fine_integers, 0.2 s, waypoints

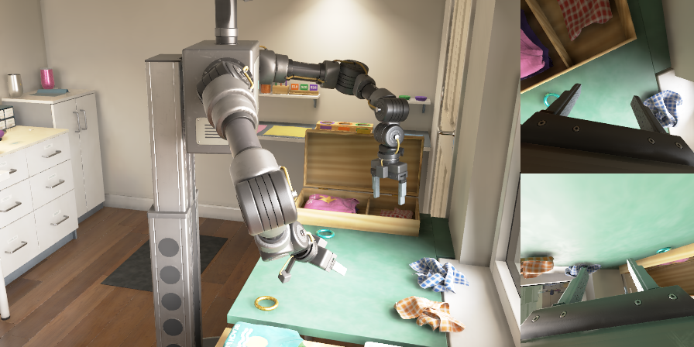R 341 -232 90, 55 57 -62, -72 69 0, 70. L 558 122 155, 8 -1 -100, 65 -76 6, 90. Base. Camera 209 -1473 742, -4 95 -31, 100 4 1
34148,-23241,8971,-8883,20887,4323,7035,55774,12225,15481,29085,10811,1071,8986,0,0,0

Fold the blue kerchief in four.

34180,-23228,8960,-8882,20888,4322,7035,55457,10934,15245,27508,12945,966,8986,-19,0,3
